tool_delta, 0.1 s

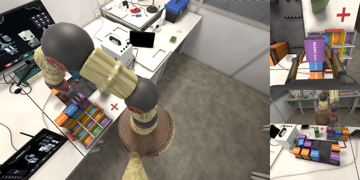R -423 765 303, 0 100 0, 79 0 -61, 63. Base. Camera 955, 0 89 45, 100 0 0

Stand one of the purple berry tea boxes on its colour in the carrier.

R501500519501500500496 B500500500
